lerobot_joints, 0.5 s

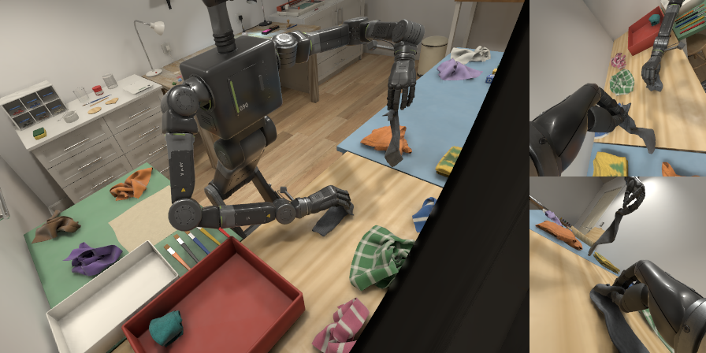R joints 28 33 -71 95 15 7 23, 395 48 835, 33 62 -71, 33 63 70, 1, tips 16 43 122, 21 59 126, 4 58 125, -12 54 122, -28 55 110. L joints 74 76 -64 106 114 -67 -40, 416 294 1088, 4 -8 -100, -41 91 -9, 0, tips 15 -45 124, 25 -47 125, 5 -49 126, -13 -47 122, -28 -49 110. Torso joints 358. Base. Camera 843 -561 1619, -63 44 -64, 68 72 -17
{"right_j1.pos": 28.2, "right_j2.pos": 33.5, "right_j3.pos": -71.2, "right_j4.pos": 94.6, "right_j5.pos": 14.8, "right_j6.pos": 6.7, "right_j7.pos": 22.8, "right_grip.pos": 1, "right_thumb_x.pos": 15.8, "right_thumb_y.pos": 43.1, "right_thumb_z.pos": 122.1, "right_index_x.pos": 20.9, "right_index_y.pos": 59.3, "right_index_z.pos": 125.6, "right_middle_x.pos": 3.8, "right_middle_y.pos": 58.0, "right_middle_z.pos": 124.8, "right_ring_x.pos": -12.4, "right_ring_y.pos": 53.5, "right_ring_z.pos": 121.6, "right_little_x.pos": -27.6, "right_little_y.pos": 55.3, "right_little_z.pos": 109.5, "left_j1.pos": 74.0, "left_j2.pos": 75.6, "left_j3.pos": -64.4, "left_j4.pos": 105.5, "left_j5.pos": 114.5, "left_j6.pos": -66.9, "left_j7.pos": -40.0, "left_grip.pos": 0, "left_thumb_x.pos": 15.3, "left_thumb_y.pos": -44.6, "left_thumb_z.pos": 123.7, "left_index_x.pos": 25.0, "left_index_y.pos": -46.8, "left_index_z.pos": 124.6, "left_middle_x.pos": 5.1, "left_middle_y.pos": -49.3, "left_middle_z.pos": 126.1, "left_ring_x.pos": -12.7, "left_ring_y.pos": -46.5, "left_ring_z.pos": 122.0, "left_little_x.pos": -28.1, "left_little_y.pos": -49.0, "left_little_z.pos": 109.5, "t1.pos": 358.0, "forward.pos": 0.0, "left.pos": 0.0, "turn_left.pos": 0.0}

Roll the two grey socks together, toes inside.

{"right_j1.pos": 39.1, "right_j2.pos": 28.4, "right_j3.pos": -79.3, "right_j4.pos": 95.6, "right_j5.pos": 19.1, "right_j6.pos": -11.8, "right_j7.pos": 26.3, "right_grip.pos": 0, "right_thumb_x.pos": 16.1, "right_thumb_y.pos": 50.6, "right_thumb_z.pos": 119.3, "right_index_x.pos": 20.4, "right_index_y.pos": 51.4, "right_index_z.pos": 123.1, "right_middle_x.pos": 4.0, "right_middle_y.pos": 55.8, "right_middle_z.pos": 123.7, "right_ring_x.pos": -12.5, "right_ring_y.pos": 53.4, "right_ring_z.pos": 121.6, "right_little_x.pos": -27.6, "right_little_y.pos": 55.2, "right_little_z.pos": 109.5, "left_j1.pos": 74.1, "left_j2.pos": 75.5, "left_j3.pos": -64.4, "left_j4.pos": 105.5, "left_j5.pos": 114.4, "left_j6.pos": -66.9, "left_j7.pos": -40.0, "left_grip.pos": 0, "left_thumb_x.pos": 17.5, "left_thumb_y.pos": -65.4, "left_thumb_z.pos": 114.0, "left_index_x.pos": 19.7, "left_index_y.pos": -36.1, "left_index_z.pos": 119.8, "left_middle_x.pos": 4.6, "left_middle_y.pos": -42.0, "left_middle_z.pos": 122.3, "left_ring_x.pos": -12.7, "left_ring_y.pos": -46.5, "left_ring_z.pos": 122.1, "left_little_x.pos": -27.1, "left_little_y.pos": -49.7, "left_little_z.pos": 109.5, "t1.pos": 358.0, "forward.pos": -0.1, "left.pos": 0.0, "turn_left.pos": 0.0}
